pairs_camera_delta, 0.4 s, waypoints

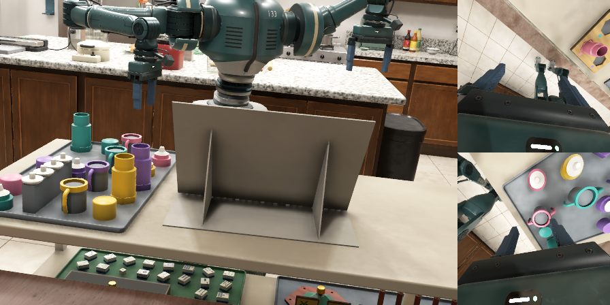R -243 -143 1513, -8 95 30, -37 25 -89, 64. L 414 -254 1571, -8 95 29, -95 1 -30, 110. Base. Camera 494, 8 -95 -29

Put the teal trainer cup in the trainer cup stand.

R: position x=-147 y=-9 z=+16 rotation rx=-0.1 ry=+3.5 rz=+1.4 grip=+3 | L: position x=+0 y=+0 z=+0 rotation rx=+0.0 ry=+0.0 rz=-0.1 | base forward=+0 left=+0 turn_left=+0.0
